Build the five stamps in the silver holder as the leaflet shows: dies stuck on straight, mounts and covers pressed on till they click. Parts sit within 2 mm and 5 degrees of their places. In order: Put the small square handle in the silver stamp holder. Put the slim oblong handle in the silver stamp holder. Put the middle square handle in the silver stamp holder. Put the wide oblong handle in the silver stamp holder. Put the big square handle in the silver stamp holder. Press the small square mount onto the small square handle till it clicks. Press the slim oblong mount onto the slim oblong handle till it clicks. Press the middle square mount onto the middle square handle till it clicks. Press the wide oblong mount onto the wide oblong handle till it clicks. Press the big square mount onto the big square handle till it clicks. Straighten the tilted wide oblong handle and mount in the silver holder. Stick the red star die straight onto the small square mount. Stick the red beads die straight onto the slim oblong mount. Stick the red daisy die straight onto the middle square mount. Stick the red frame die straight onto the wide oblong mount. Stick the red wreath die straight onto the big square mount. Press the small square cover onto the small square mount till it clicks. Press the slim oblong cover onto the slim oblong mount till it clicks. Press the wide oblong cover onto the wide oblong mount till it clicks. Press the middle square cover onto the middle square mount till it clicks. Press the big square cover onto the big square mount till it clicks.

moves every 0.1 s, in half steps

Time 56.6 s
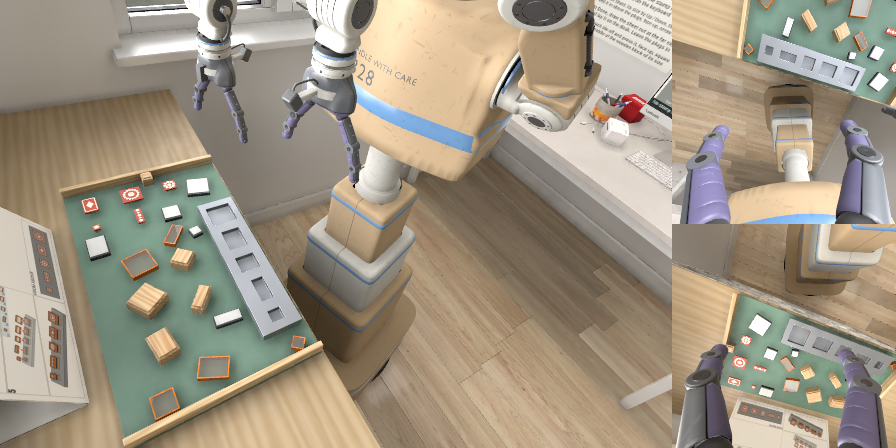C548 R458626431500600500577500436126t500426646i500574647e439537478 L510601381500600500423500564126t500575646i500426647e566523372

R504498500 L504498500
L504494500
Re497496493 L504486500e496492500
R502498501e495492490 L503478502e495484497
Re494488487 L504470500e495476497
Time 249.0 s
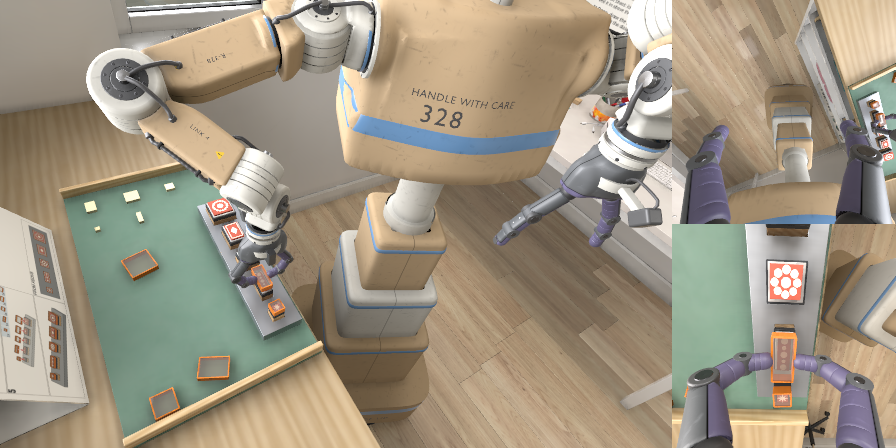C548 R489672363500600500586500551019t500481629i500517630e443578373 L591592337500600500400500490126t500575646i500426647e637515370

R503512503
R501510504
R501512502
R501512502
R501516502
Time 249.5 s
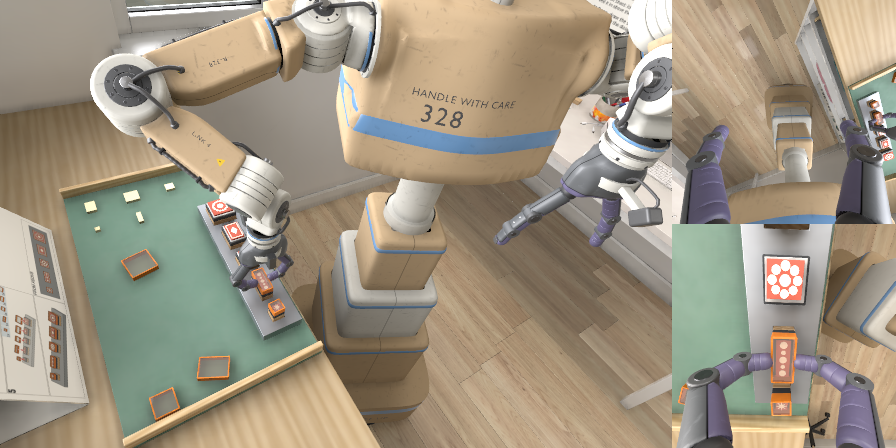C548 R490675363500600500586500551019t500481629i500517630e444580373 L592591337500600500400500490126t500575646i500426647e637515370

R501516502
R501516504
R501514504
hold
hold
R501504502t500508497i500487495
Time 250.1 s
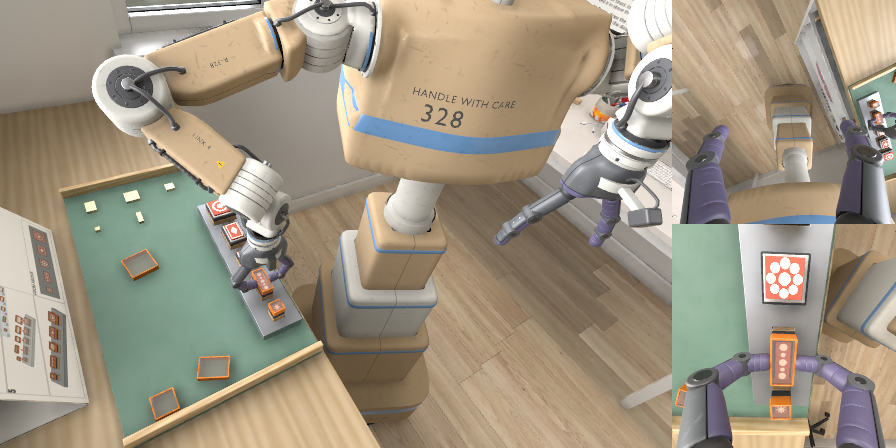C548 R490676363500600500586500551019t500481628i500517628e444580373 L592592337500600500400500490126t500575646i500426647e636515370

R501496502t500500501i500499500
R499496503t500498500i500501500
R499494503t500495500i500504500
R501488504
R503480501t500497500i500503500
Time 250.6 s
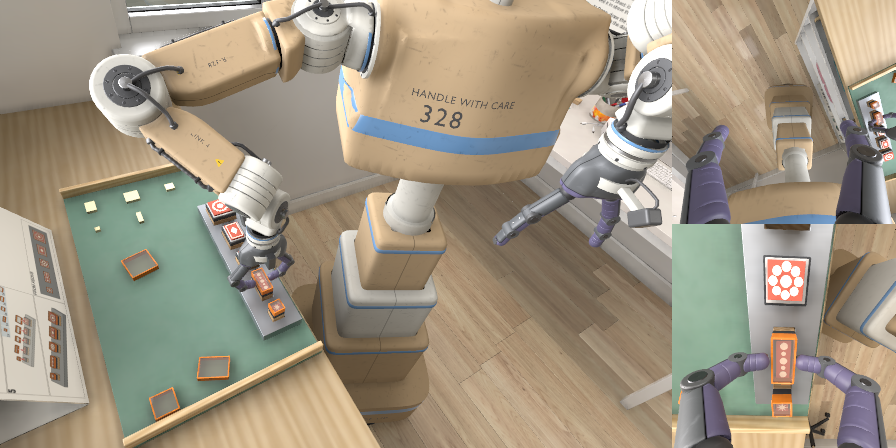C548 R489675363500600500586500551027t500476628i500520628e444580373 L591592337500600500400500490126t500575646i500426647e637515370

R501472497498502501500t500499500i500503500
R498470490500506500500t500497501i500506501
R490476470500514500500t500490506i500517512
R480484445501520502500t500486511i500516512
R472496425501522502500t500488510i500513509
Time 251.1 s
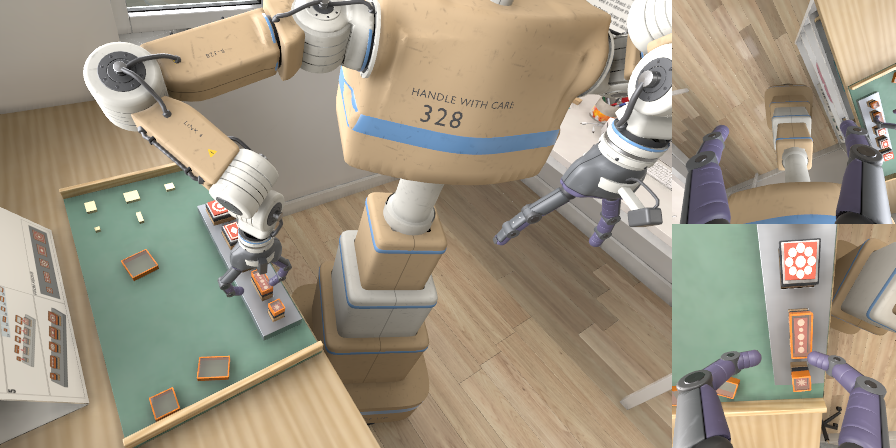C548 R486670354500600500591500542055t500465636i500536639e443576373 L591592337500600500400500490126t500575646i500426647e637515370

R468506414500522500500t500493506
R466514408498522501500
R464520409498522501500
R466522410498520501500e528506463
R468522414498520501500
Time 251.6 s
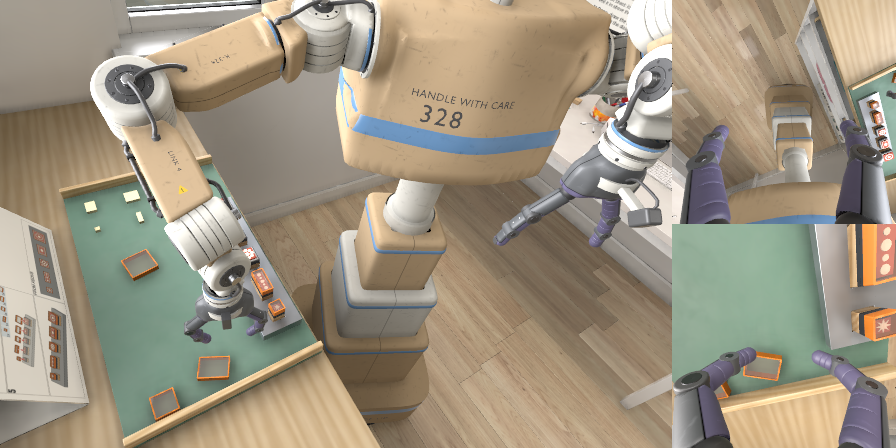C548 R477675330501600501597499523062t500461640i500539640e447577367 L591592337500600500400500490126t500575646i500426647e637515370

R474520429498522501500t500499500
R481518452498520501500
R490512474497514503500
R496504491
hold
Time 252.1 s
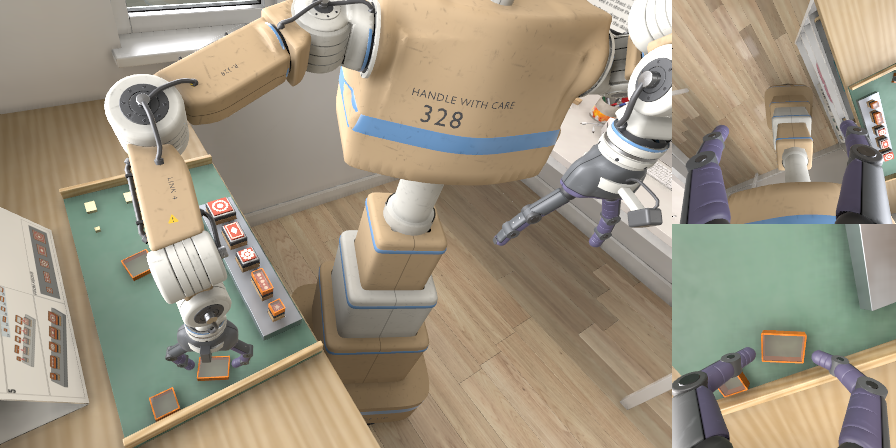C548 R473679320500600500599500511063t500460640i500539640e453580361 L591592337500600500400500490126t500575646i500426647e637515370

hold
R503496503500500500500
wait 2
R501506502
R501516502
R501518504
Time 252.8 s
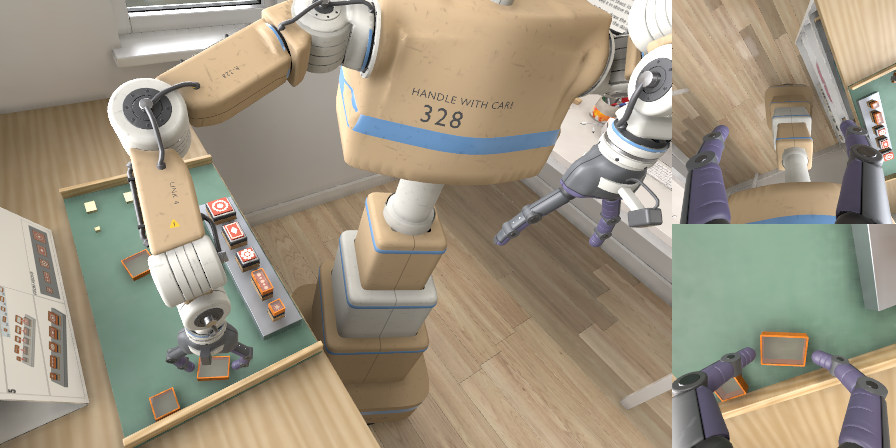C548 R473681320500600500599500511063t500460640i500539640e453581360 L591592337500600500400500490126t500575646i500426647e637515370

R501514504
R501512504
R501508504t500502498i500498497
R503508503t500504500i500495499
R501510502t500514498i500481496
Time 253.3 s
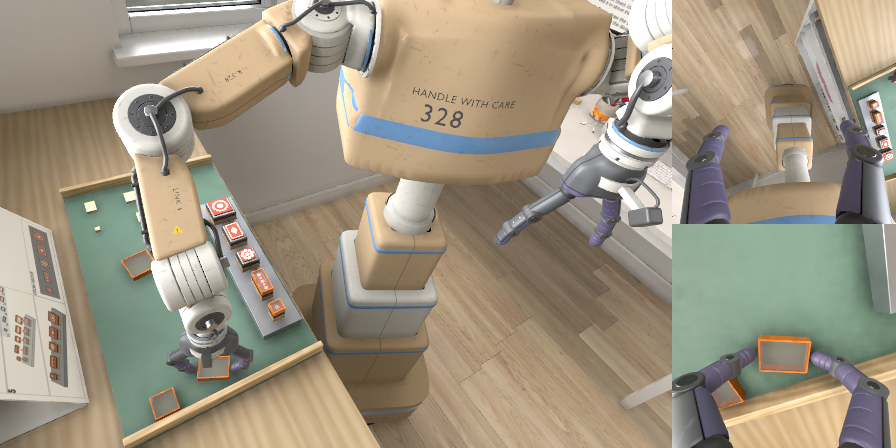C548 R473684320499600500599501511061t500460639i500538638e454582360 L592591337500600500400500490126t500575646i500426647e637515370

R503508503t500523494i500470491
Rt500526491i500466487
Rt500525491i500474489
R510508504t500524492i500475489
R510506504t500523492
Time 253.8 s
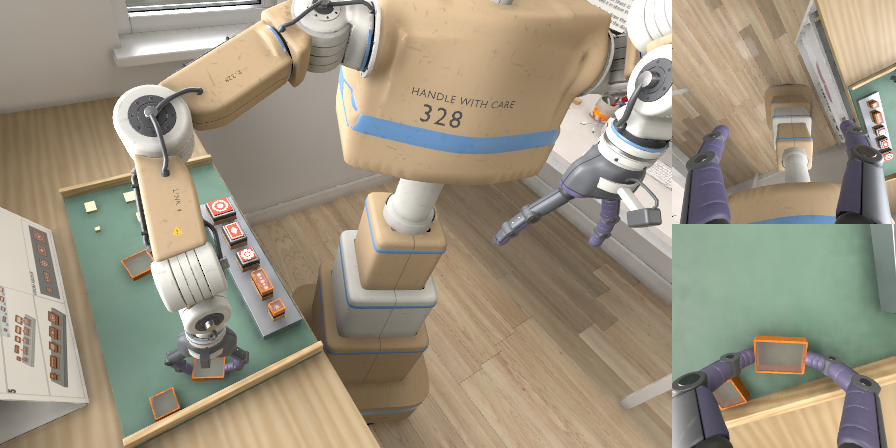C548 R472684320498600500599502511049t500463637i500528637e454583360 L591592337500600500400500490126t500575646i500426647e637515369

R512500504t500524491i500475488
R511490506500502496500
R507476517500510496500t500523491i500475487
R500464532499520498500
R498462559499530498500t500520492i500472486
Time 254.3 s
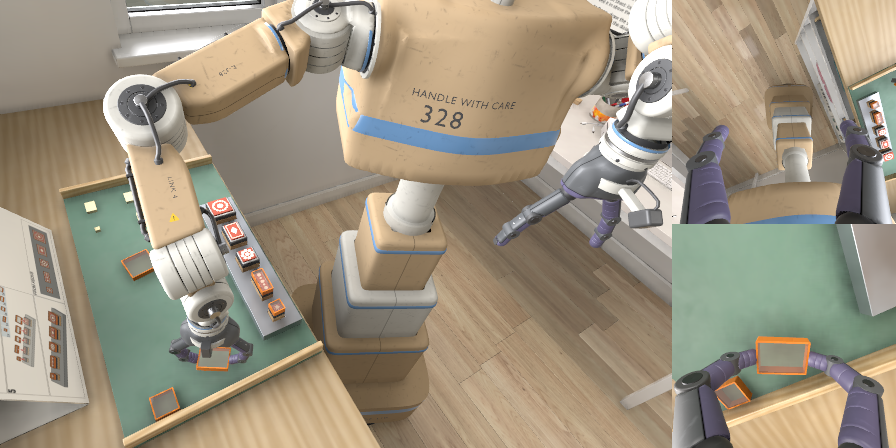C548 R473680324499600499600501501048t500466636i500531636e451581363 L592592337500600500400500490126t500575646i500426647e637515370

R498464582499536498500
R498468598502540499500
R498472604502540499500
R498476604502540499500
R498478602502538499500
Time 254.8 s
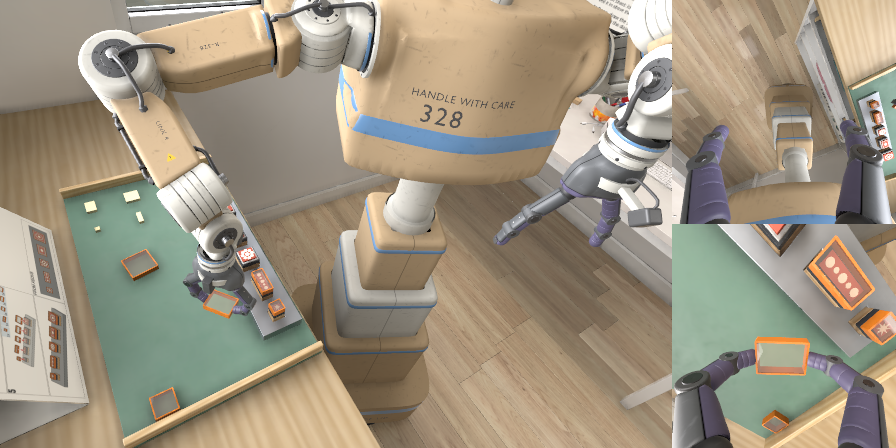C548 R472673349500600499594500466048t500465636i500530635e439576379 L591592337500600500400500490126t500575646i500426647e637515370

R496482603502538499500
R497484605502538499500
R499486606500538500500
R498488604500538500500
R498490602501540497500
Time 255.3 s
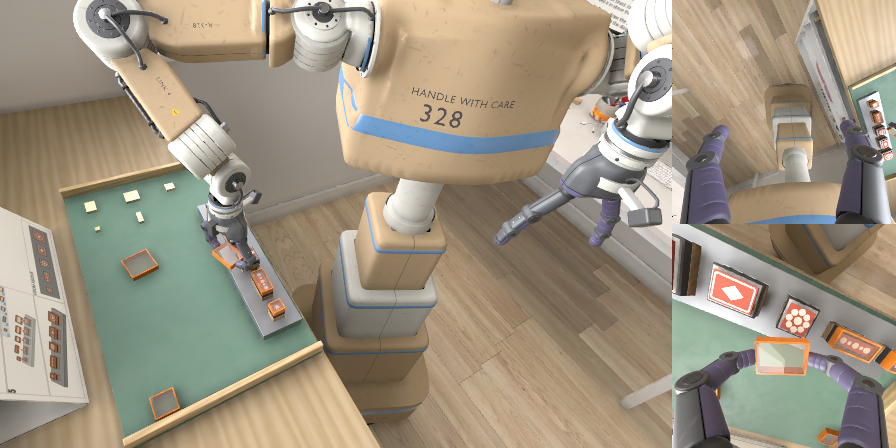C548 R471670376499600499577500436048t500465636i500530635e433569396 L591592337500600500400500490126t500575646i500426647e637515370

R497494600501540497500e490464573
R498496591500538500500
R499498574500536500500
R500500548502528499500
R501502525500518500500
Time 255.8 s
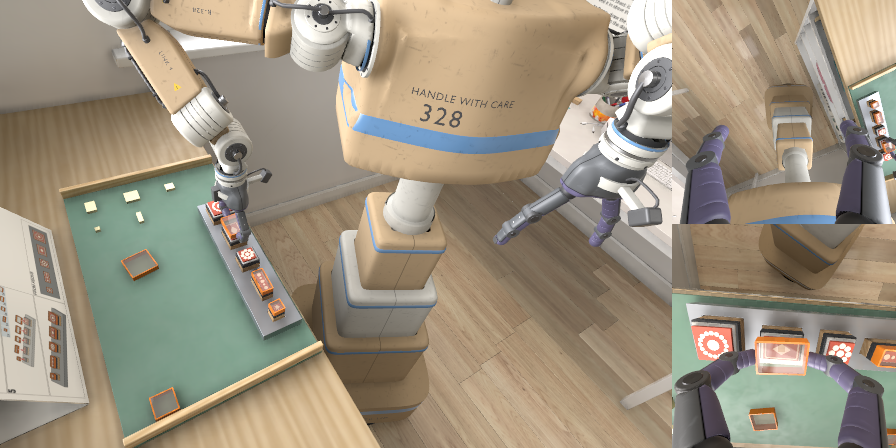C548 R470670394500600500554500416048t500465636i500530635e432562410 L592592337500600500400500490126t500575646i500426647e637515370

R502504510499508498500
hold
R501500504
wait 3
Rt500526490i500467482
Rt500527489i500465481
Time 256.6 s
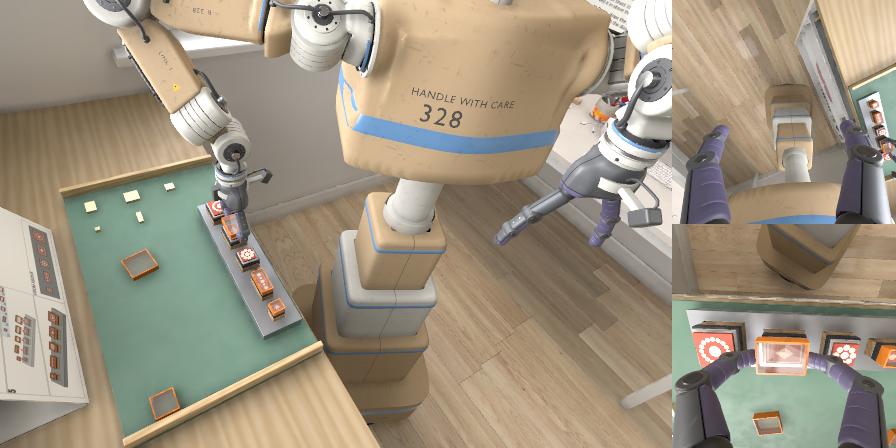C548 R470671395500600500552500415048t500465636i500530635e432562411 L591592337500600500400500490126t500575646i500426647e637515370

Rt500527487i500465478
hold
hold
R502498499
R501500497
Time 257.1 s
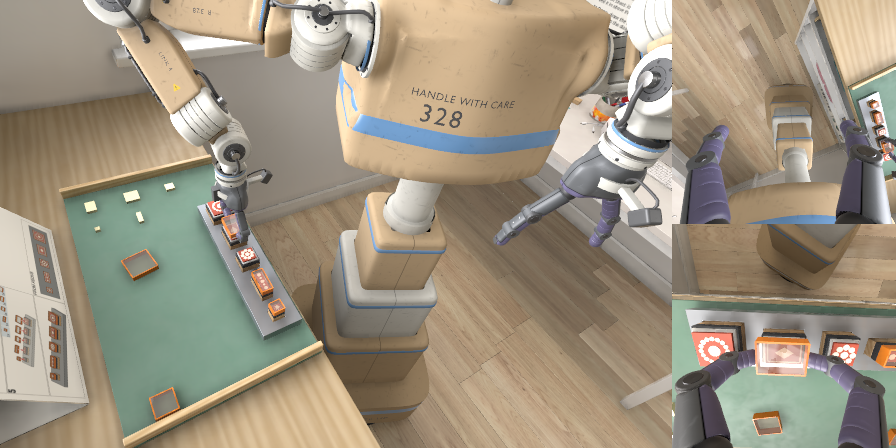C548 R470671394500600500553500415047t500465635i500530634e432562410 L591592337500600500400500490126t500575646i500426647e637515370

R501504497
R502506499
R503508501
R501510502
R501512502
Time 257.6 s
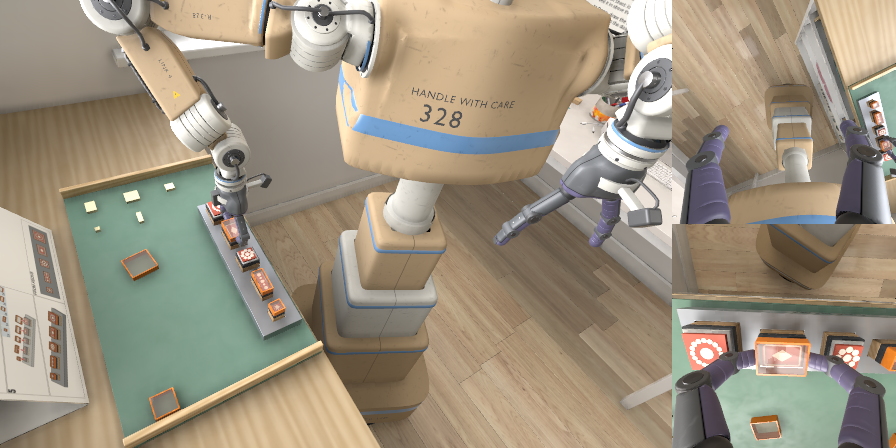C548 R470673394500600500553500415048t500466634i500530634e432563408 L591592337500600500400500490126t500575646i500426647e637515370

R501512504
R503512503
R503512501t500526489i500466482
R503514501
R503514501i500467485
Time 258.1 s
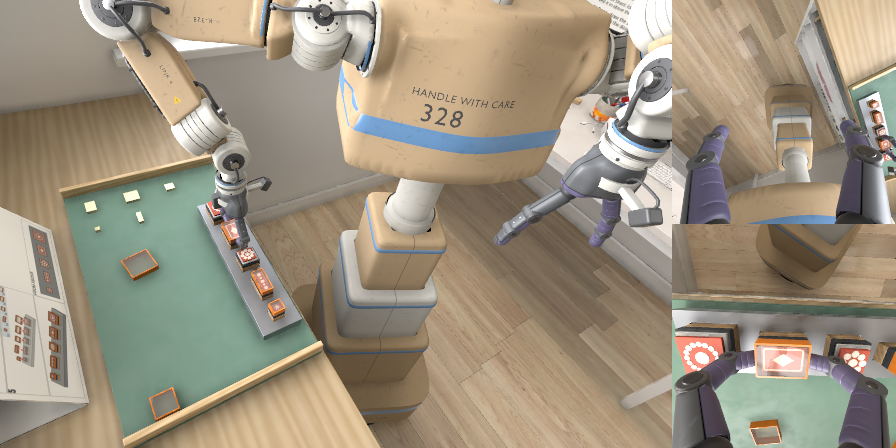C548 R470675394500600500553500415047t500466633i500530631e432565407 L592592337500600500400500490126t500575646i500426647e637515370

R503512501
hold
hold
R503504501t500513497i500481495
R503496501t500501500i500499501
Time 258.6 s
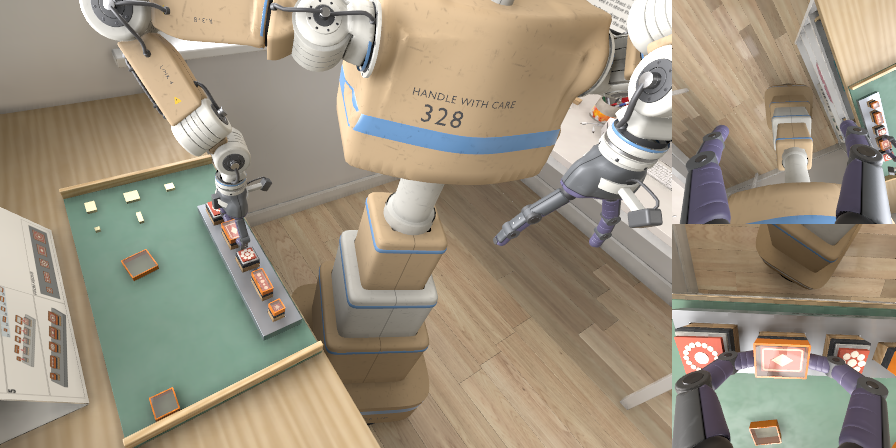C548 R470675394500600500553500415048t500465633i500530631e432565407 L592592337500600500400500490126t500575646i500426647e636516370

R501496502t500498503i500502501
R501496502t500496505i500503500
R503490501t500493509i500509508
R503482501i500509508
R503472501501498502500t500501502i500506506
